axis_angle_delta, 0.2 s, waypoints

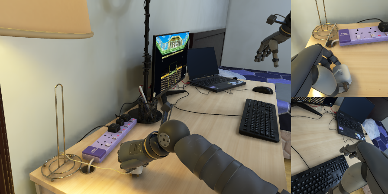R 544 62 291, 0 0 -100, 100 0 0, 96, tips 15 -12 123, 21 106 124, 4 106 125, -13 107 122, -28 104 102. L 266 660 45, 47 -13 -87, -27 -96 0, 25, tips 14 -19 125, 14 -73 125, 6 -44 65, -10 -43 57, -21 -41 52. Camera -269 726 452, 92 -16 -34, -16 -99 2

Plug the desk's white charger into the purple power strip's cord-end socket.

right position: 0.0 0.1 0.0
left position: 0.1 0.0 -0.4; rotation: 0.22 0.85 -0.48 0.7; gripper: 0.9; thumb: 0.2 -1.2 -0.2; index: 0.2 1.1 -0.1; middle: 0.0 0.0 0.0; ring: 0.0 0.0 0.1; little: 0.0 0.0 0.0
